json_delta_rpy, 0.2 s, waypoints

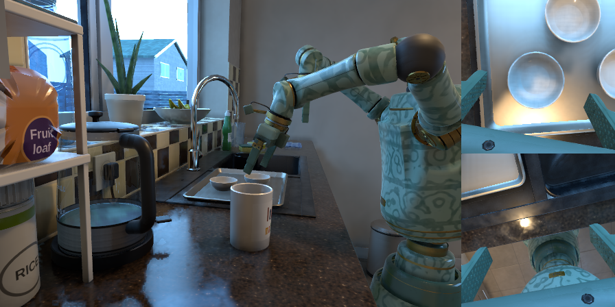R 447 3 218, 0 0 -100, 0 -100 0, 110. L 575 318 97, 37 -8 -93, -26 -97 -1, 110. Camera 475 1166 267, 20 -97 -16, -98 -21 3

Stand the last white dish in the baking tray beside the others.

{"right": {"position": {"x": -0.2, "y": 0.2, "z": 0.1}, "rotation": {"roll": 0.0, "pitch": -0.1, "yaw": 0.0}}, "left": {"position": {"x": -14.7, "y": 4.1, "z": 28.4}, "rotation": {"roll": 0.0, "pitch": 0.2, "yaw": 0.0}}}
